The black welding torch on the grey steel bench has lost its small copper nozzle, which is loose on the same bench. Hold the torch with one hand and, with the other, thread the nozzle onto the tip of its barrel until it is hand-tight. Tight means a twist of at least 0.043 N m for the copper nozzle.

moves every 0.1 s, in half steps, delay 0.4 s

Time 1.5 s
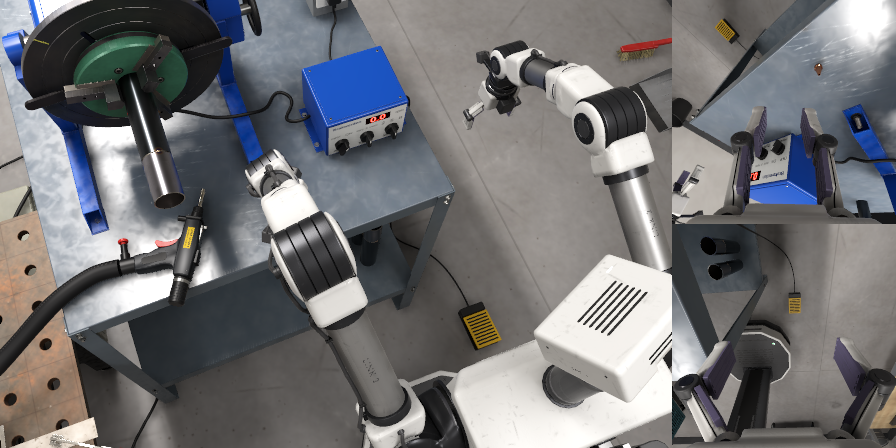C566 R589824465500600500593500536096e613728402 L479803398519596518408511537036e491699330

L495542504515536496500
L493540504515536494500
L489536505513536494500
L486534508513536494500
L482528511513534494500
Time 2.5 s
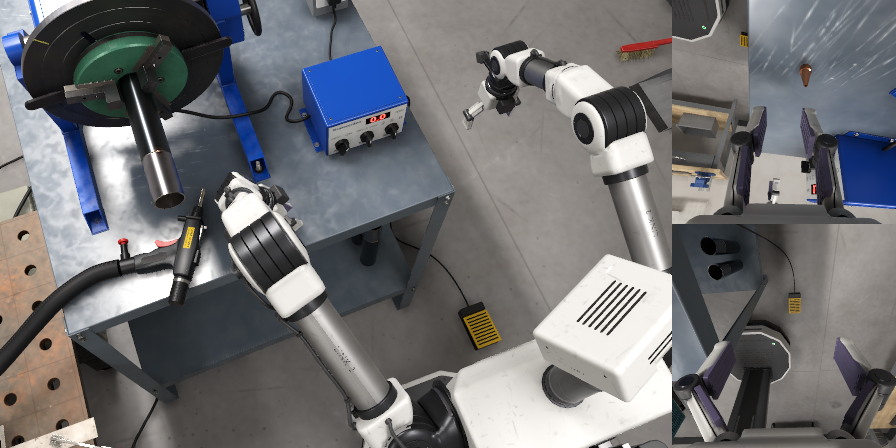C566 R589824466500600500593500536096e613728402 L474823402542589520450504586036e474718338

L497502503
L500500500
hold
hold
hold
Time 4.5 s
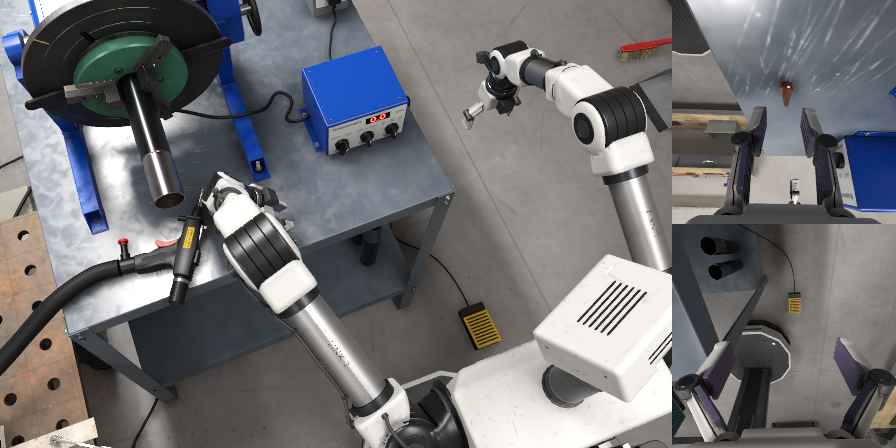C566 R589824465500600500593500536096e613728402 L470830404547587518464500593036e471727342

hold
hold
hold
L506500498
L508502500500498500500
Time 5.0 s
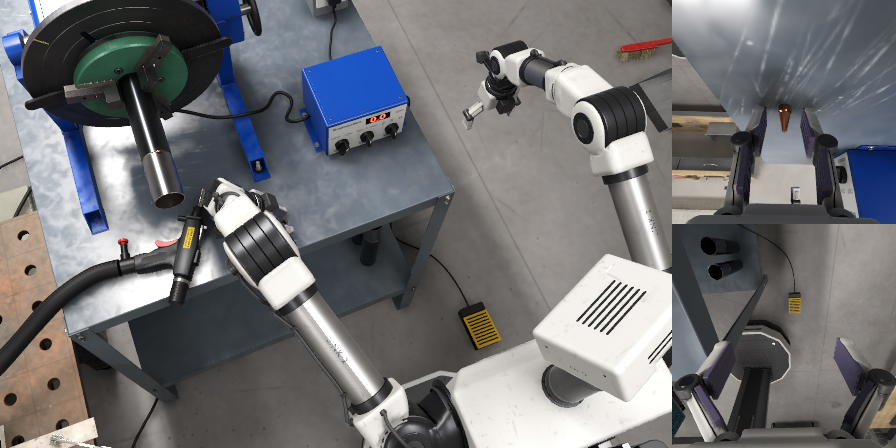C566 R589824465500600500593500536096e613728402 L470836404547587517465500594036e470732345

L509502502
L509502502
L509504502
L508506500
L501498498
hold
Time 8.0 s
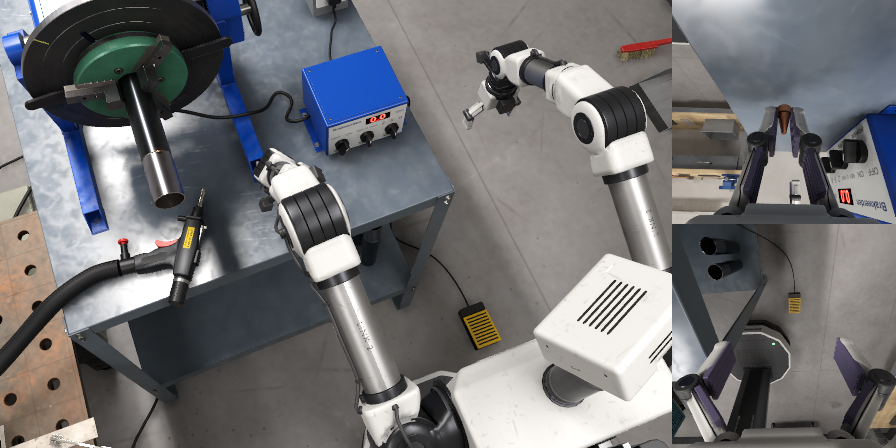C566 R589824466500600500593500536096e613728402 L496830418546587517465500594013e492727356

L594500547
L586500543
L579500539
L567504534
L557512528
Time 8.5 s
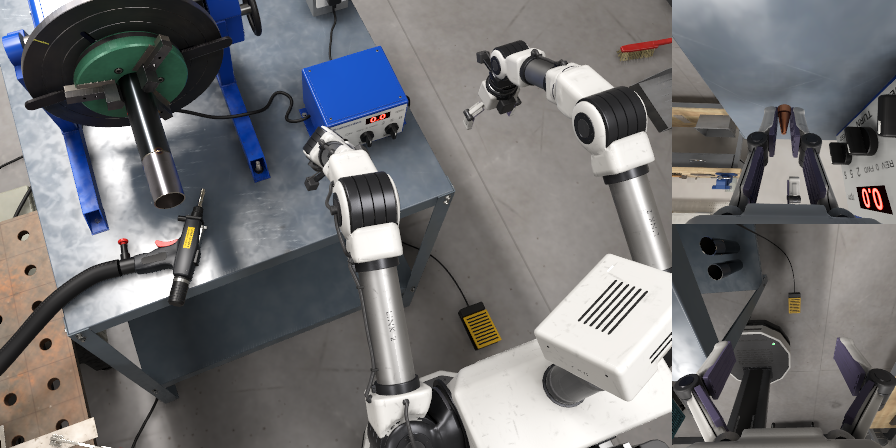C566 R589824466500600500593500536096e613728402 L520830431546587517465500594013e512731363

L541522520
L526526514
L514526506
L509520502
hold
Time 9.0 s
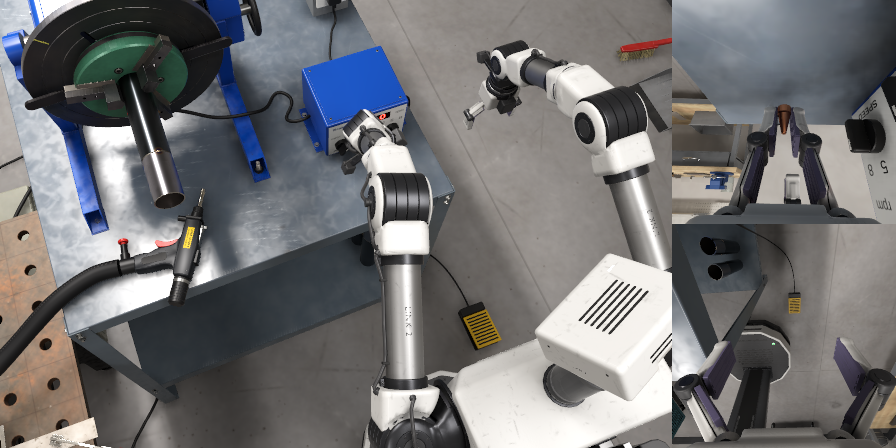C566 R589824466500600500593500536096e613728402 L539831441546587517465500594013e525738368

hold
hold
hold
hold
L498500494
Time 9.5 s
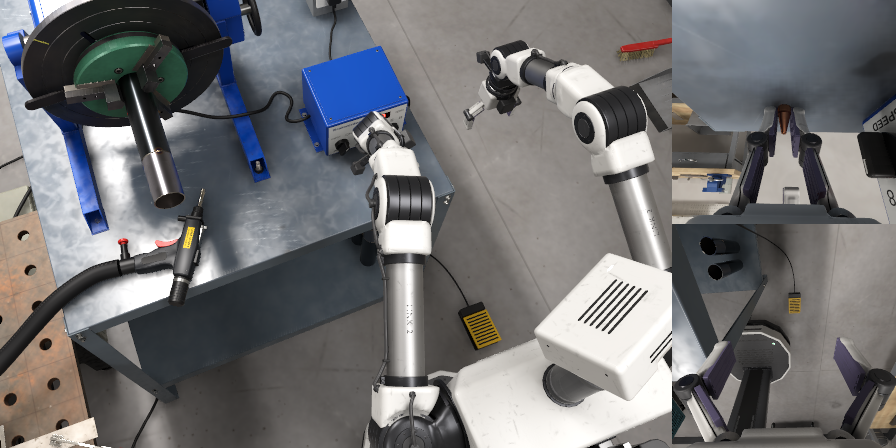C566 R589824466500600500593500536096e613728402 L544837444546587517465500594013e527743369

hold
hold
L499500496500500500527
hold
hold
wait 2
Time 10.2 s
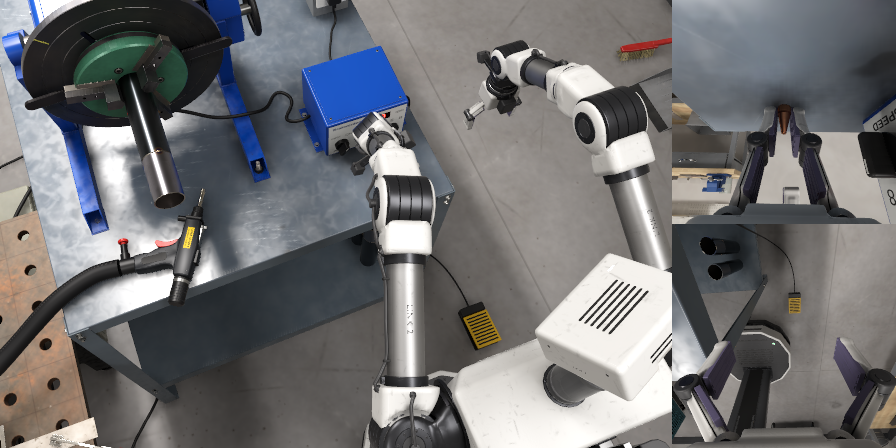C566 R589824466500600500593500535096e613728402 L544837443546587518465500594013e527743369

L499500496
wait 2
R499498496500500500460 L500478494500500500524
R499498496500500500460 L499456490
R499498496500500500460 L485438475500500506500
R501496496500500500460 L464438458497502513500
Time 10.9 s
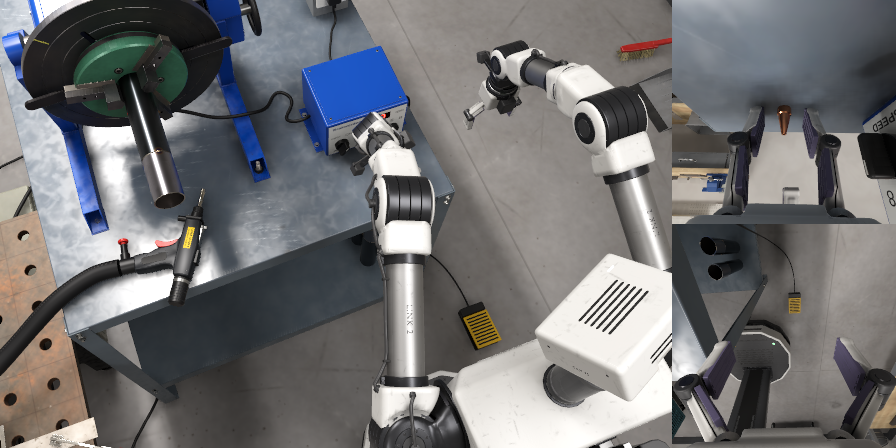C566 R589824466500600500593500536096e613728402 L543837443546587518465500594040e527743369

R501496496500500500480 L433452446493502521500
R497498497502498499500 L411472439490502525500
R488500493502492499500 L395488442489502528500
R480500489500482500500 L388498446489502530500
R472498483500472500500 L384502449489502530500
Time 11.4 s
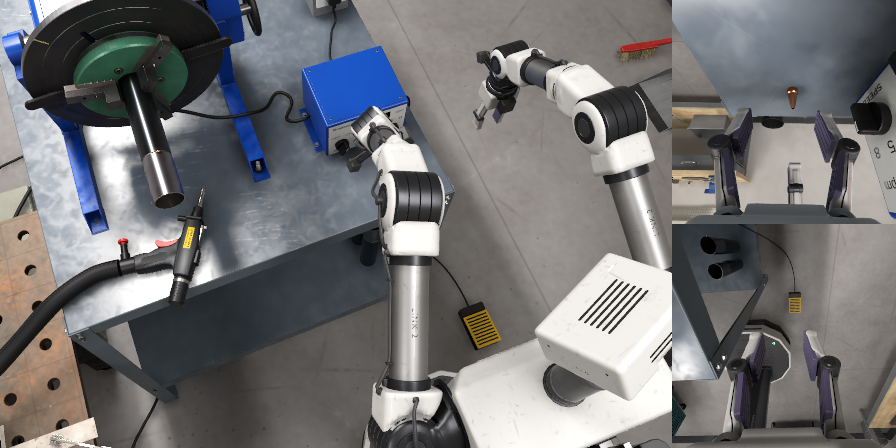C566 R589824466500600499593500536034e613728402 L539826438541590517465499594064e529733365

R465498478501466502500 L387502450489502530500
R463498477501464502500 L387502452490502532500
R463498477501462502500 L387502452490502532500
R463498479500462500500 L388502454490502532500
R463498479501462502500 L386502454490502532500
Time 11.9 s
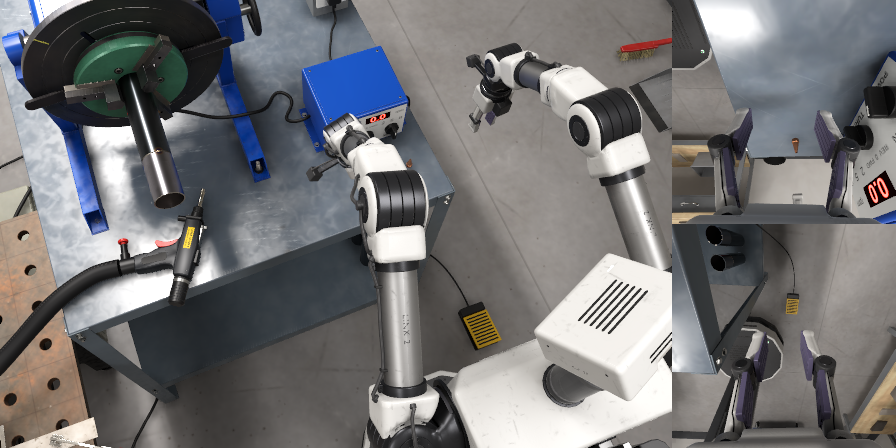C566 R585824463500600500587500549034e610728401 L512824425520598509467498594064e520722360

R463498477501462502500 L386500454490502532500
R465498476501462502500 L387500452490500532500
R463498477501462502500 L387500452490500532500
R465500478501462502500 L388502454490502532500
R463500479501462502500 L388502454490502532500
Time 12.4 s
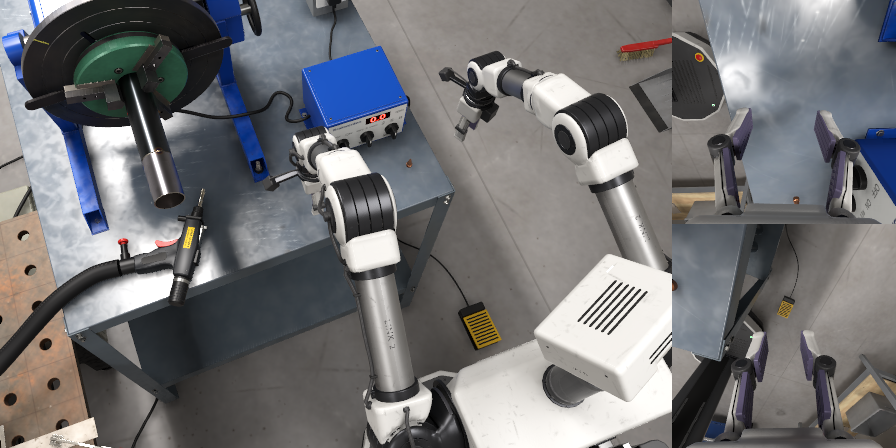C566 R575824458499600500566501575034e603727397 L484824413495600501469498595064e508719356

R465500478500462500500 L390500453490502532500
R465500478500462500500 L390500453490502532500
R465500478501464502500 L388500454491502534500
R465500478501464502500 L388500454491500534500
R465498478501462502500 L390500453490500532500
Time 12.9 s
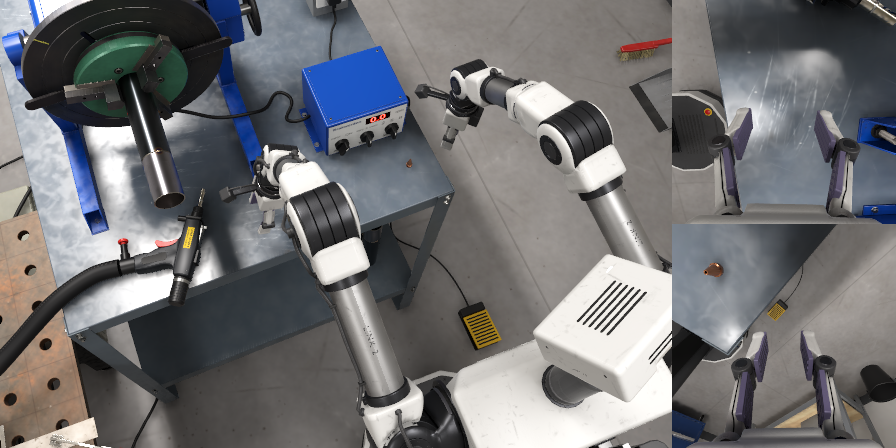C566 R565824453498600500537500593034e597727393 L455825402471595493471498596064e494719351

R463500479501462502500 L390498453490502532500
R464504481499462502500 L390498455490502532500
R466508482499462502500 L397498458492502531500
R469508484501464502500 L407498461491500529500
R471508485501468502500 L422498465492500525500
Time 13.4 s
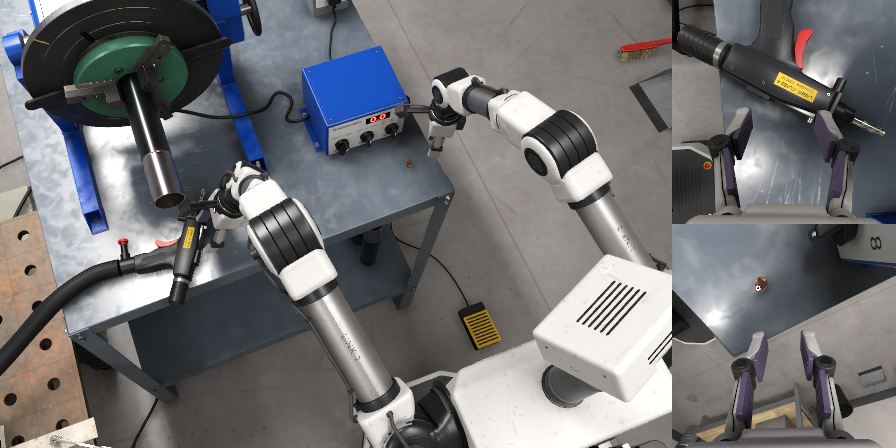C566 R555825448498600500505500600034e590728389 L427826391448584486472499596064e480724346

R475508486501472502500 L436498472493502521500
R481504491501478502500 L455498479496502516500
R488502493501484502500 L469496484497500511500
L485496492
R501500498500498500500
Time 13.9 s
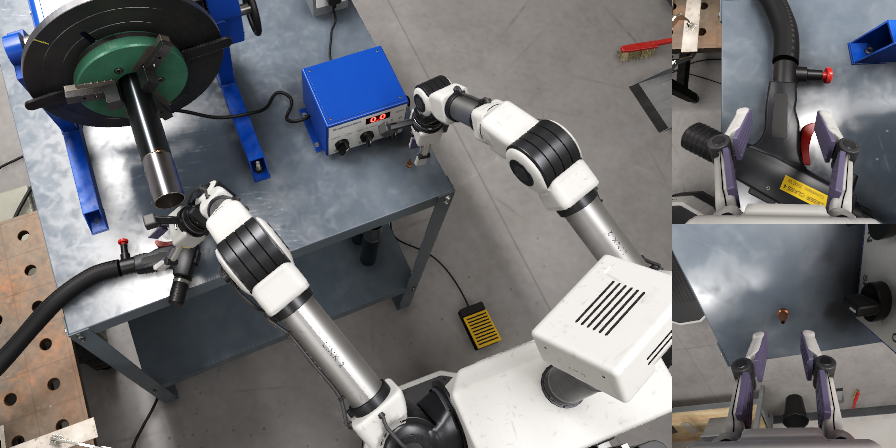C566 R546827444497600499474500596034e585732387 L403826381431570481473500596064e468731342

hold
R503498497
hold
hold
hold
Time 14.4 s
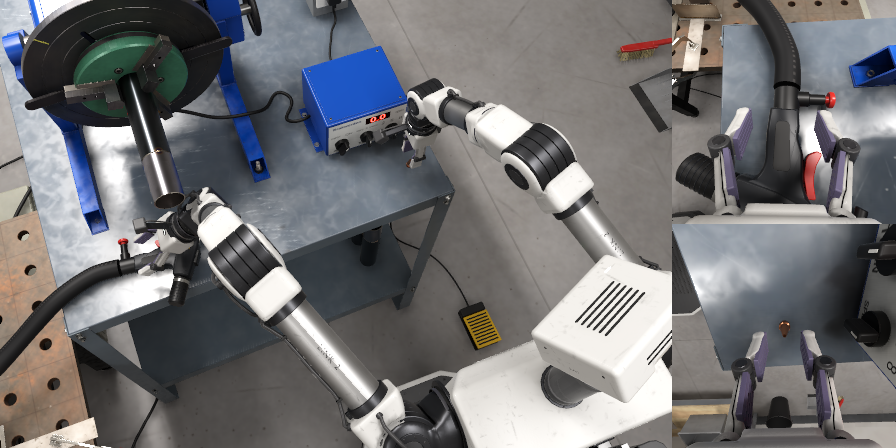C566 R544828443497600499464500593034e583733386 L397826379427566480474500597064e465734340

R505496496 L506496498
R507496496
hold
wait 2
R502512499 L502510499501500498500
R502524499 L501524502502500493500
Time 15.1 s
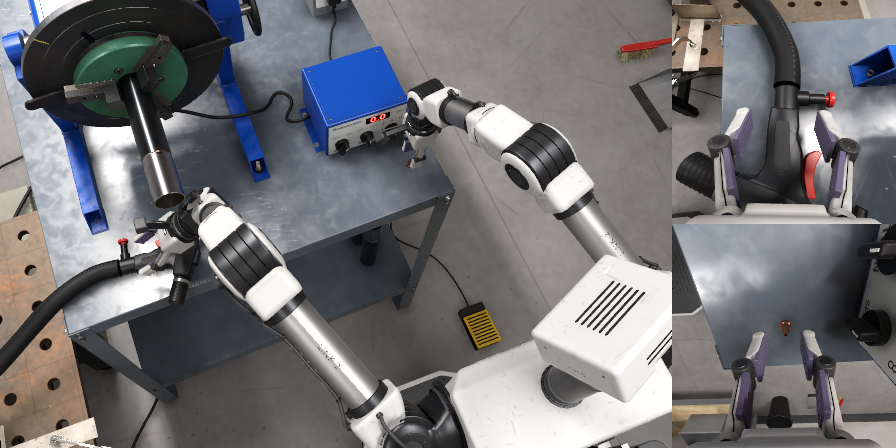C566 R544827443497600499465500594034e583733386 L397826379427565480474500597064e465734341

R502536499 L498536501504500491500
R500538500 L498540499504500491500
R500532500 L497534497502502493500
R502522499 L499522496502502493500
R504512499 L501510496
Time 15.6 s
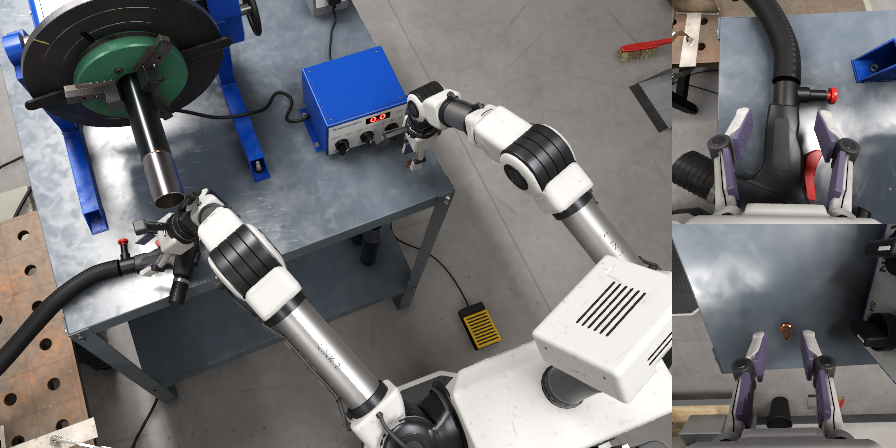C566 R544831443497600499465500594034e583734387 L397829380429568481474500597064e465736341

hold
hold
hold
R503498497498500501466 L504498499500498500460
L504498499500498500460
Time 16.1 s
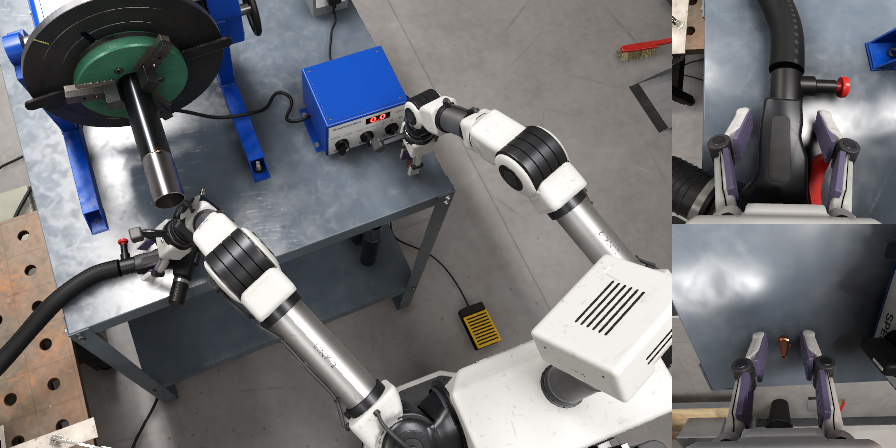C566 R544837444497600499465500594034e582739389 L396836379433572482474500597064e462740341

L504498499500500500460
L504496499501500502460
L504496499
hold
hold
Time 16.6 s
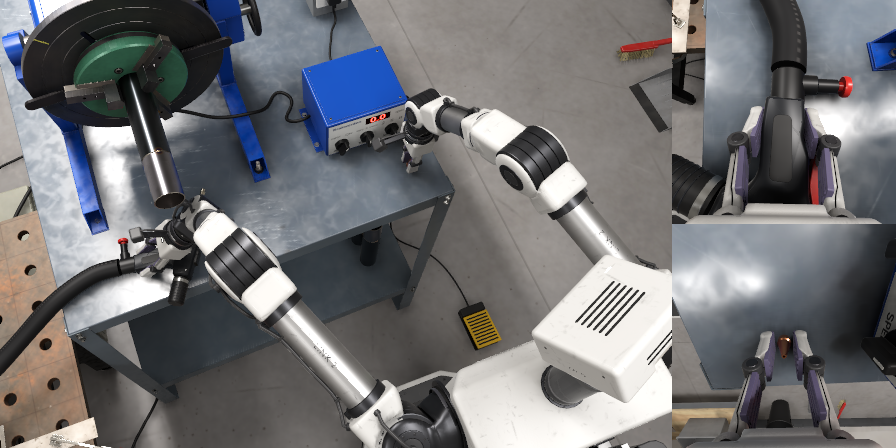C566 R544837444497600498465501594013e583740389 L396836379433572482474500596040e462741342

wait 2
R506488498497502505500 L504490499500500506500
R508478500492502508500 L508482500502502514500
R511464501485504512500 L512470499503502526500
R512456499479504516500 L516464498505502532500
R510446497476506519500 L520460497506502536500
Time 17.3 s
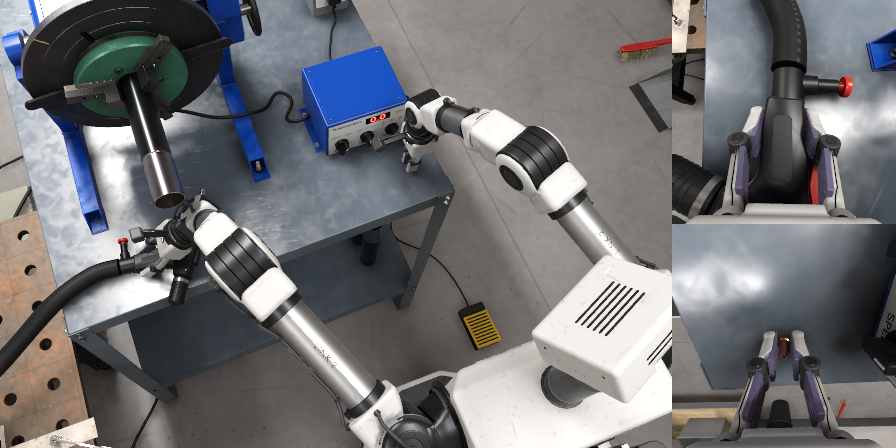C566 R544837443497600498465501594013e583740389 L396836379433572482473500596040e463741342

R505442495472506520500 L524458498504504538500
R494442491470506521500 L526456497505506540500
R486444487471506522500 L528458496507506540500
R479444483471506522500 L532460495509506539500
R474444480471506522500 L534458495508508537500
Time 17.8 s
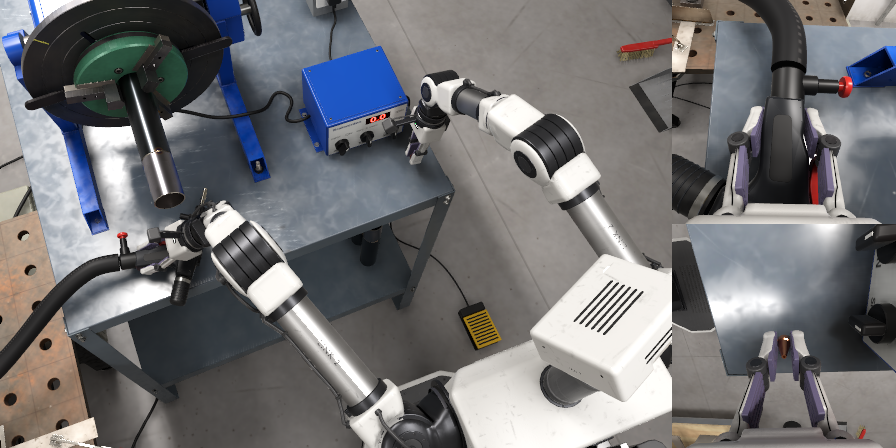C566 R545827444484597483468511594013e589736392 L398830379417554485476490596040e466738343

R471446479471508522500 L538456494508512537500
R472446481471508522500 L543454490508514535500
R472444481471508522500 L558444484511516534500
R469444479473506522500 L570434483514520529500
R471444479471506522500 L581424478518522526500
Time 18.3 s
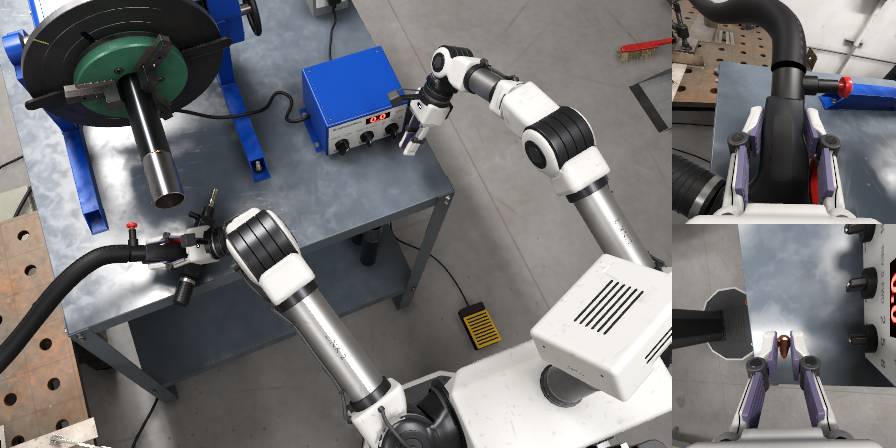C566 R539813441466586462469528591013e594736396 L405821378403524493487477597040e471737348

R471444479471506524500 L585422477517520524500
R472444481471508524500 L588418482519520524500
R472446481471508522500 L589418490519522524500
R472446481471508522500 L587416499519522524500
R471448479471508522500 L585416508518522522500
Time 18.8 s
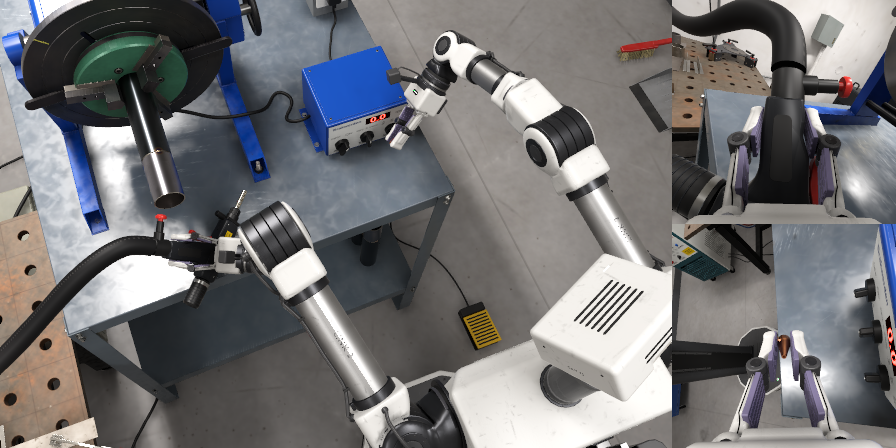C566 R531799437449567446468544584013e596739399 L421807374401499512511464593040e476731349

R468452475471506522500 L584418519518520522500
R469460471473506522500 L580422526518520522500
R469470469474506519500 L572428528516518521500
R471480471478506516500 L561436525513516517500
R476486471481506514500 L551446521512512513500
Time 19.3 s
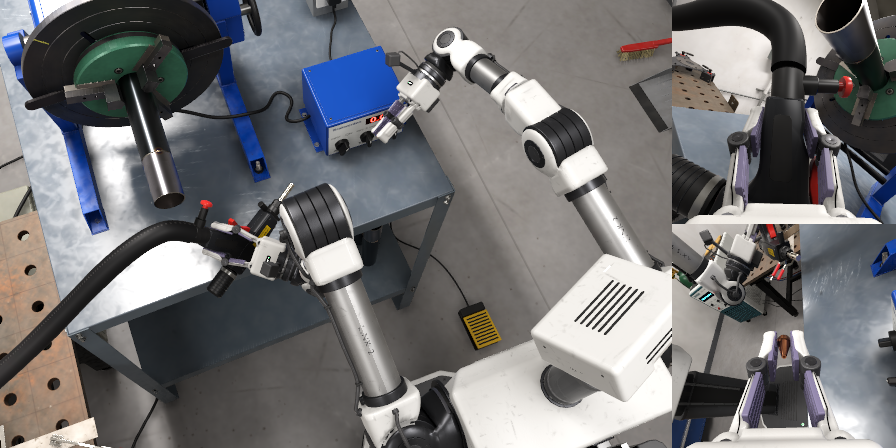C566 R522786433435541436464557574013e596742400 L443787374406480529535453581040e492721351

R481490474485504512500 L542456518509510512500
R488492478490502509500 L532466512506508509500
R494494485493502506500 L525476508504506507500
L516484504
R503498495 L509490502501502504500
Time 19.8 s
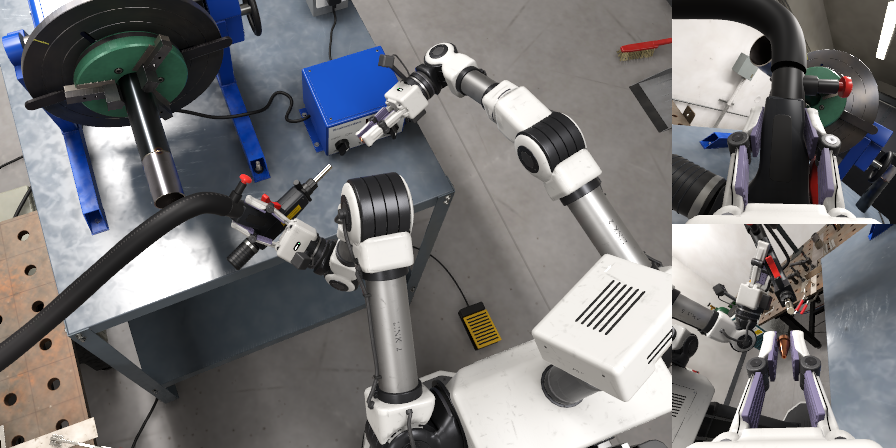C566 R514780426427518434458565564013e592743398 L458773380415464537552449569040e514715354

L504492499
hold
hold
R505496496
hold
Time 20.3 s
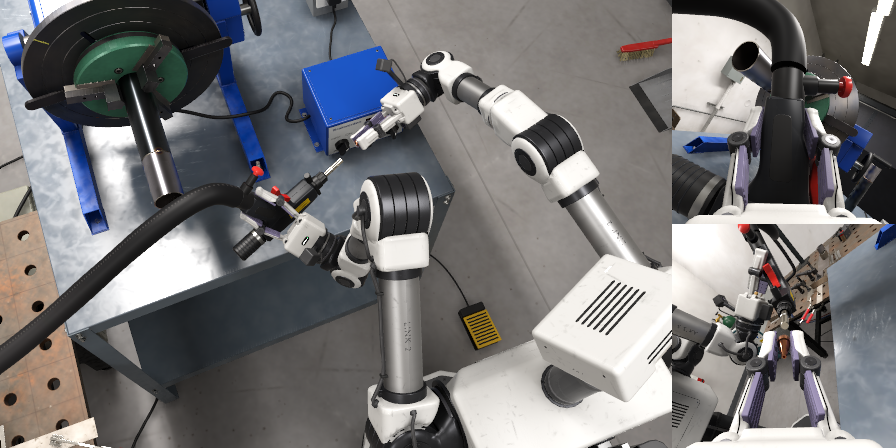C566 R512779424426512434456566561013e591742397 L462769382417460539556448565040e521714354

R507496496
R507496496
hold
hold
hold
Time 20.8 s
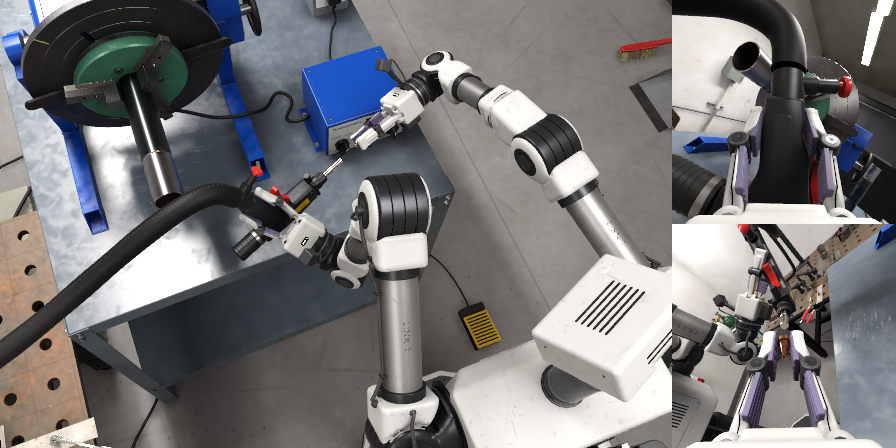C566 R512779424426513434457566561013e591742397 L461769382417460539556448565040e520714354

R502498493512498513500
R499500490526494526500
R494502485542490538500
R491504484550488546500
R491504482551488550500
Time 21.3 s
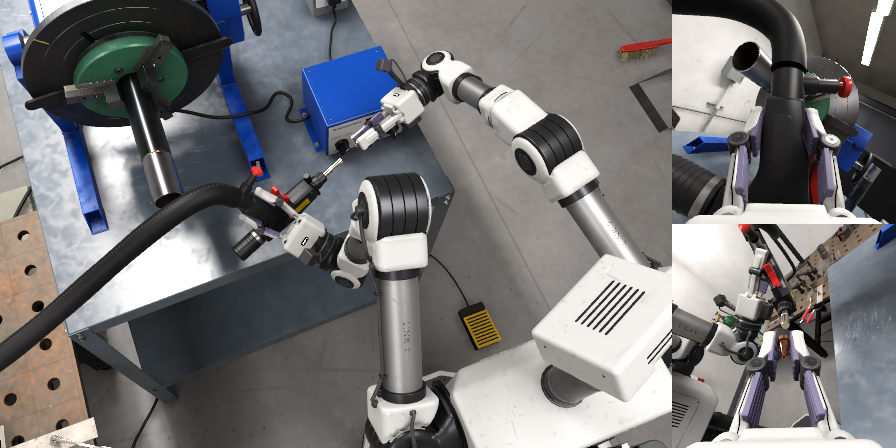C566 R512779424426513434456565562013e591742397 L461769382417460539556448565040e520714354

R493504483548490547500
R496502486539492537500
R499502490530494527500
R502500493516496514500
R503498495
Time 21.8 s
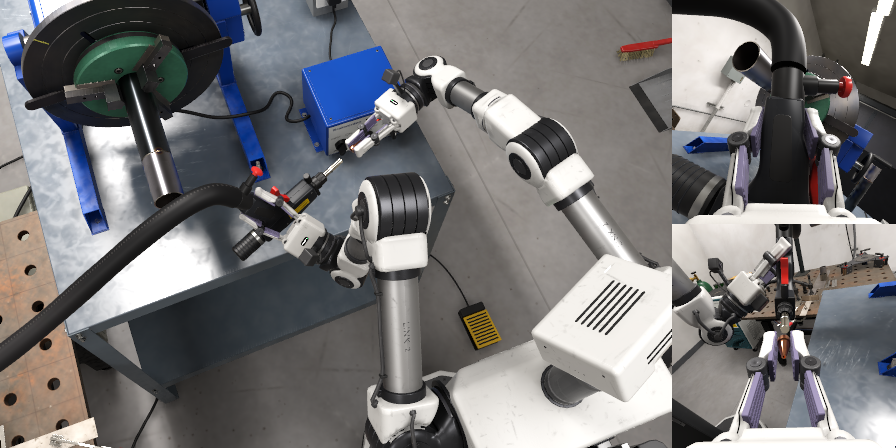C566 R509780421428511432434518573013e589744396 L461769382417460539556448565040e520714354

hold
hold
hold
R500498492
R494498485501502502500
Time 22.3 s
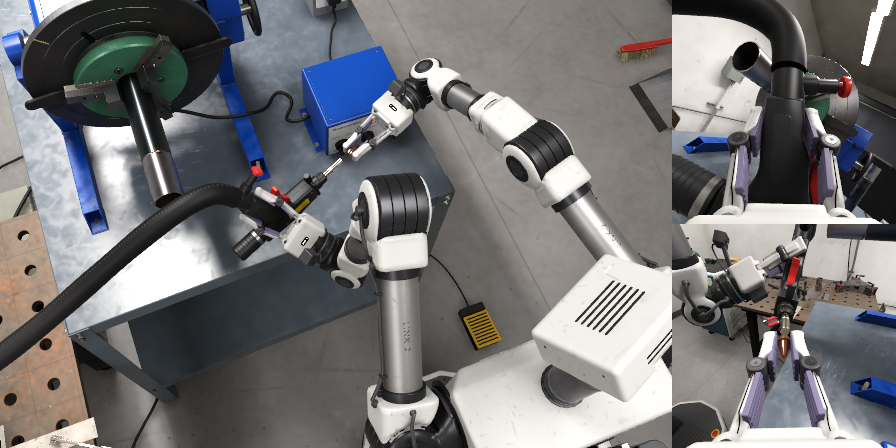C566 R508781420429512431430494571013e588745395 L461769382417460539556448565040e521714354

R491498484
R492500486
R495500489
R500500492
R503498495
hold
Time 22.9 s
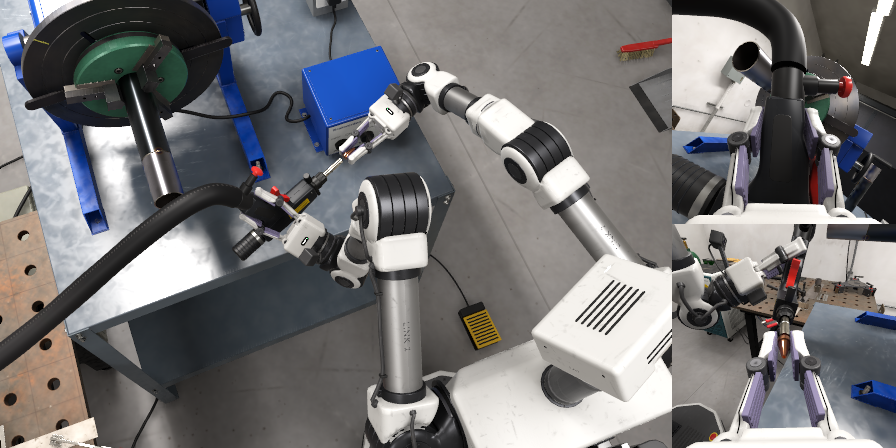C566 R506781417428512432431493572013e586744394 L461769382417460539556448565040e520714354

hold
R505496495475504476500
R505496495450508454500
R505496495439512444500
R505498495439512442500
R505496495439512442500
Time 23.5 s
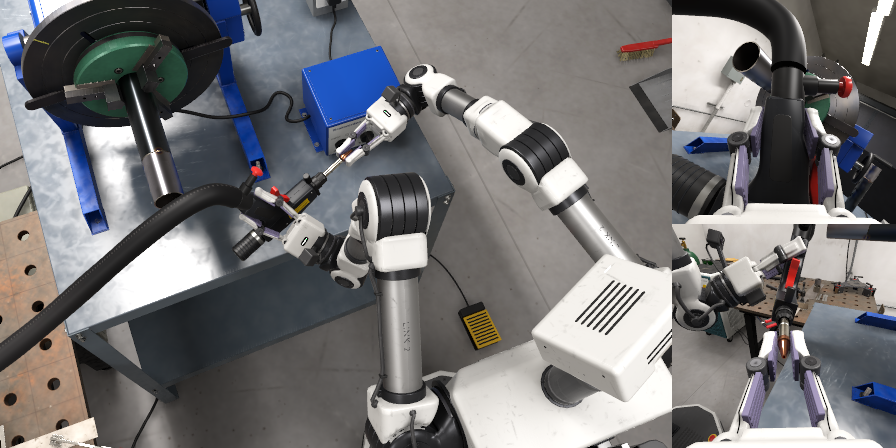C566 R505782417428511432431493572013e585744393 L461769382417460539556449565040e520714354

R505496495439512442500
R505496495439512442500
R505498495439512442500
R503498497438512440500
R503498497439512442500
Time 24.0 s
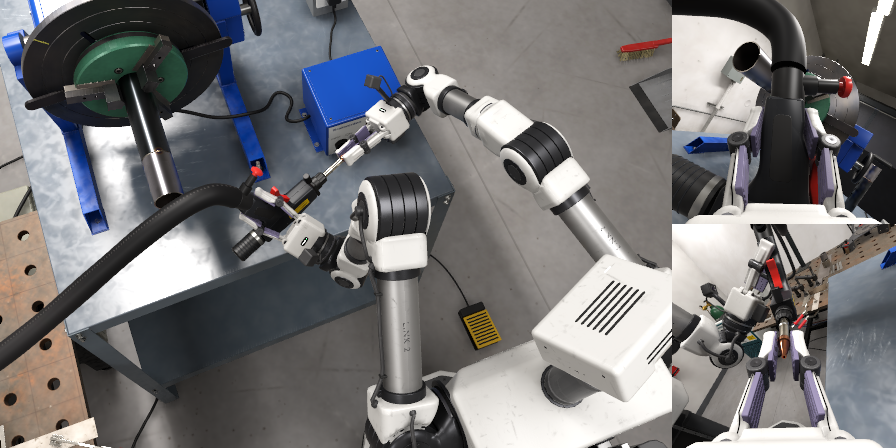C566 R505782417426512433451558565013e585742392 L461769382417460539556448565040e520714354

R505496496439512442500
R505496495439512442500
R505496495439512442500
R505496495439512442500
R506496498439512442500
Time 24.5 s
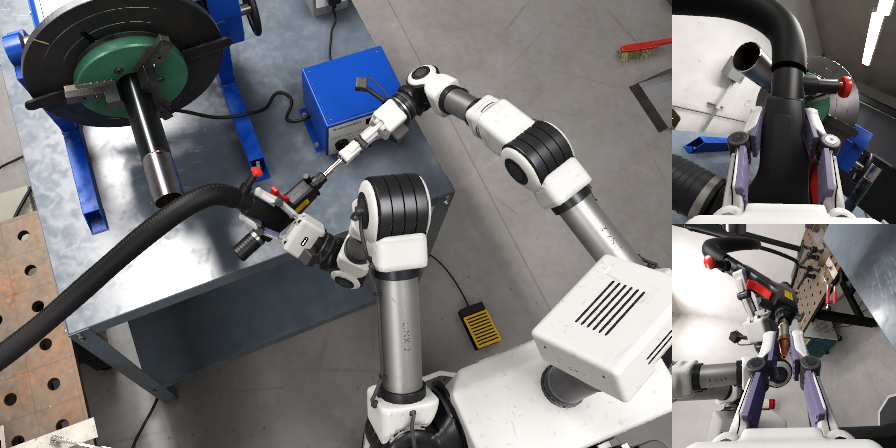C566 R505782417426514435498597523013e586740392 L461769382417460539555448565040e520714354

R506496500442510445500
R506498500461506465500
hold
R507496496
R507496496
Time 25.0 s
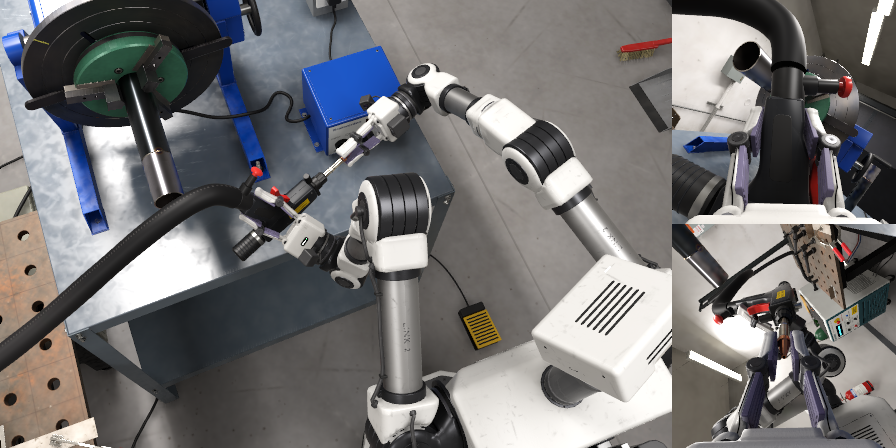C566 R505781416426517435547583469013e586739391 L461769382417460539555448565040e521713354

hold
R506498498500500500514
hold
hold
hold
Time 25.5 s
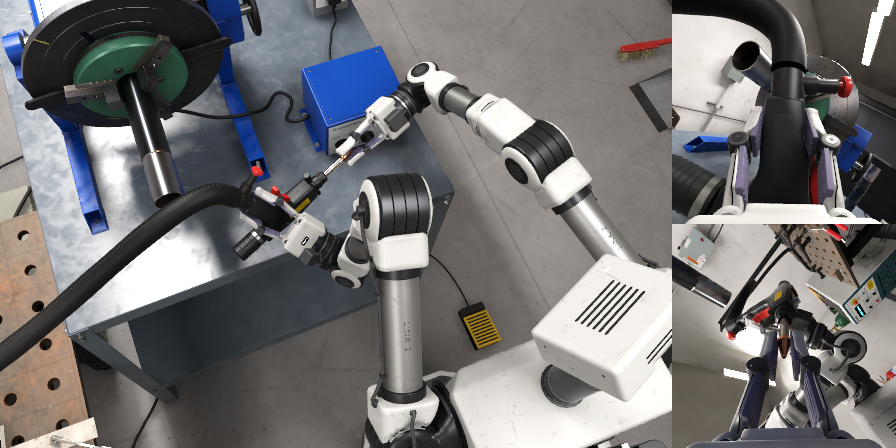C566 R505781417427517434557568454013e586740392 L461769382417460539555448565040e521714354

R505496495516496514500
R505496495545490542500
R505498495564484561500
R505498496573482569500
R503498497573482571500
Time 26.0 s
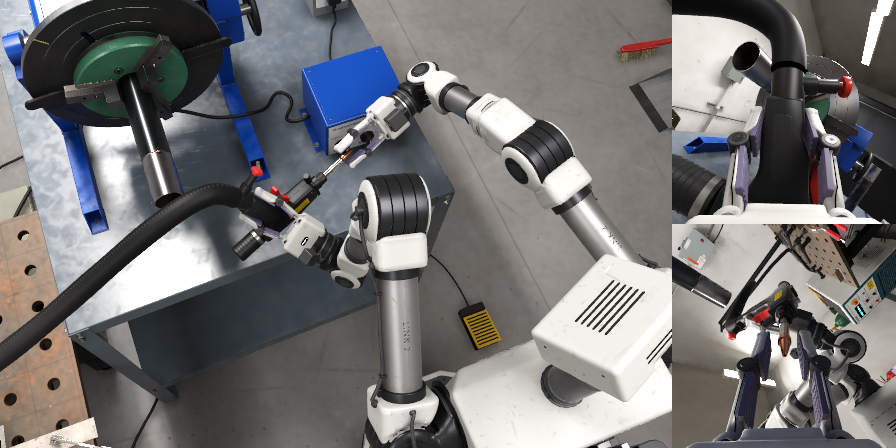C566 R505781417427517434557568454027e586740392 L461769382417460539556449565040e520714354

R503498497573482571500
R503498497575482569500
R505498496575482569500
R505498496575482569500
R505498496573482571500
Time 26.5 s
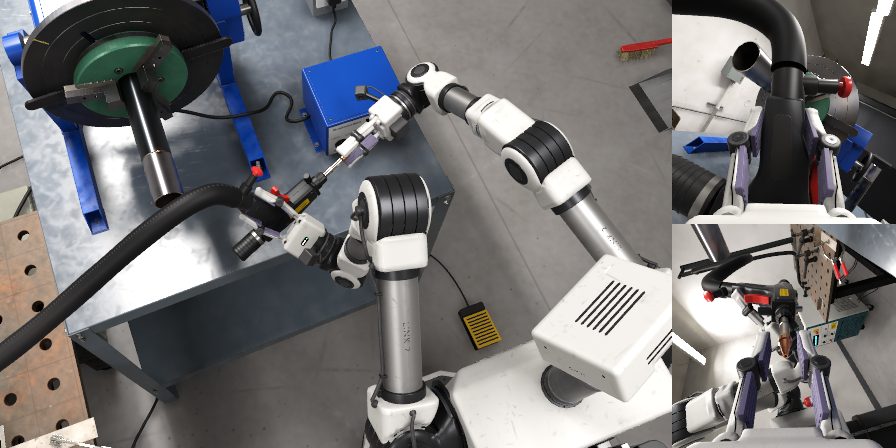C566 R505781417427516433517598504027e586741392 L461769382417460539556449565040e520714354

R505496496573484569500
R505496496573484571500
R505496496575484571500
R505498496573484571500
R505498496573486569500
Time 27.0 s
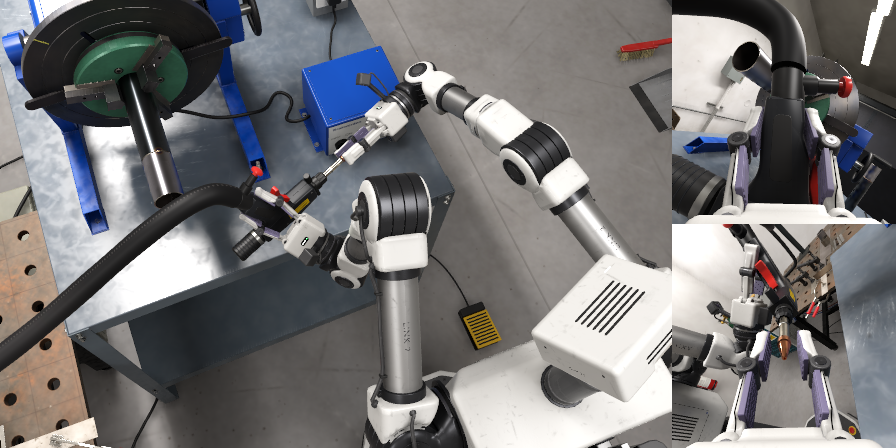C566 R505781417429515432457567560027e585743393 L461769382417460539556449565040e520714354

R505498496573486571500
R505496496558488555500
R505496496531492529500
hold
R506498498501500502500
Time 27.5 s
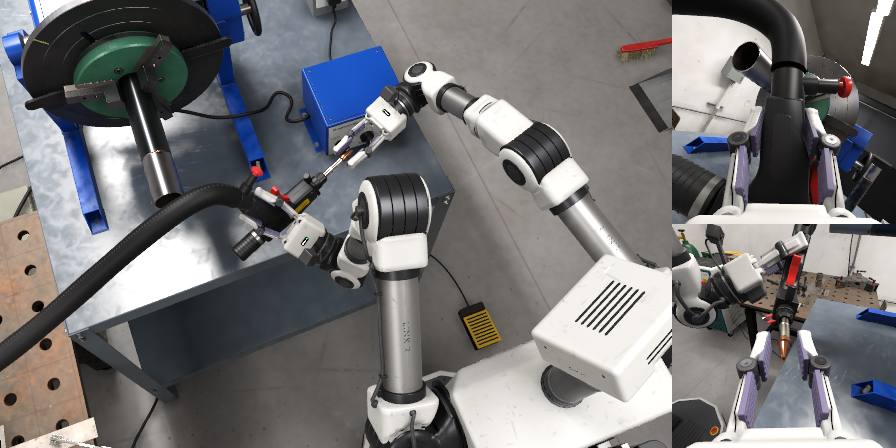C566 R505782417428515432430484570027e585743393 L461769382417460539556449565040e521714354

hold
hold
R505496496500500500483
hold
hold
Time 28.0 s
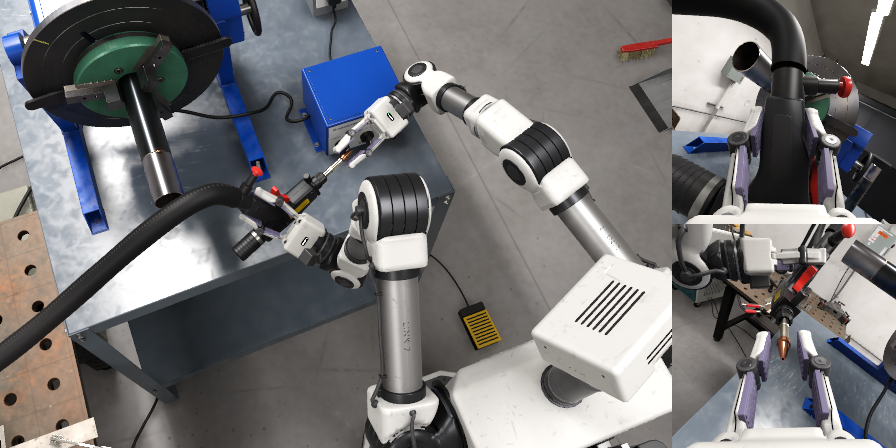C566 R505781417429515432435450557027e585743393 L461769382417460539556449565040e520714354

R505498496
R505498496495502495500
R505498496469508469496
R505496496438514440500
R505498496421516424500
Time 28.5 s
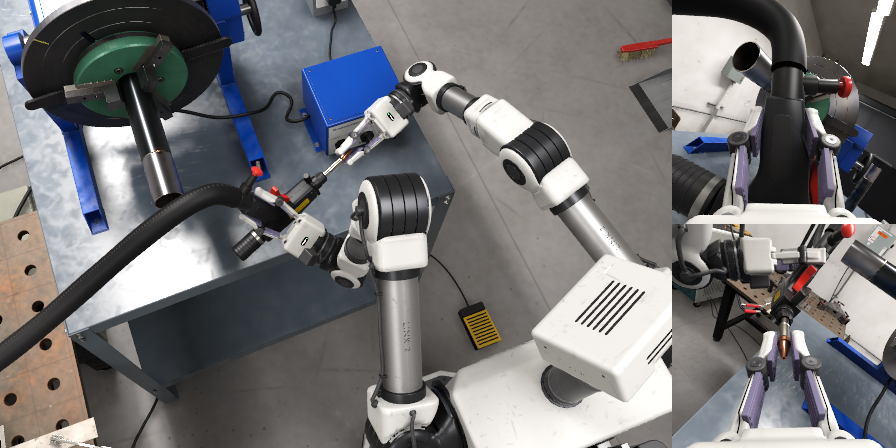C566 R505781417429515432435450557013e585743393 L461769382417460539556448565040e520714354

R505498496416518421500
R505498496416518421500
R505496496416518421500
R505496496416518421500
R505498496416518421500
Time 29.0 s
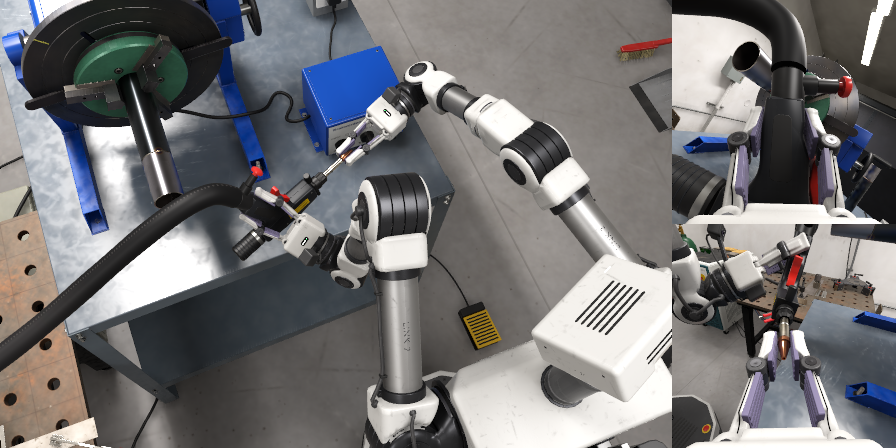C566 R505781417428516432431498572013e585743393 L461769382417460539556449565040e520714354

R505498496416518421500
R505498496418518421500
R505496496418518421500
R505498496416518419500
R503498497416518419500
